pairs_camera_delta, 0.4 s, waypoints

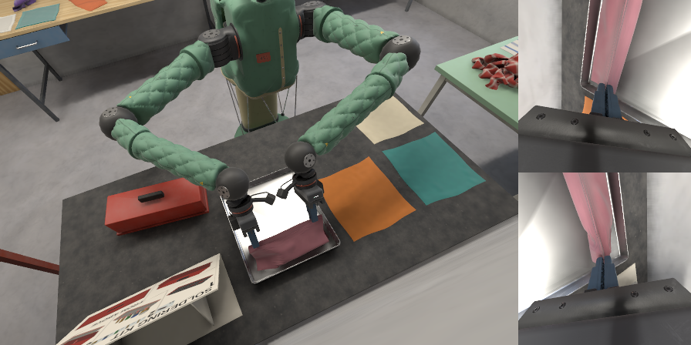R -13 210 730, 27 87 42, 27 35 -90, 2. L 169 139 760, 27 87 41, -27 -34 90, 2. Base. Camera 805, -8 -53 -84

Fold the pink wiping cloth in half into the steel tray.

R: position x=-7 y=-5 z=+29 rotation rx=+1.7 ry=-0.5 rz=+0.4 grip=-1 | L: position x=-7 y=-6 z=+29 rotation rx=+1.9 ry=-0.6 rz=-0.1 grip=+1 | base forward=+0 left=+0 turn_left=+0.0
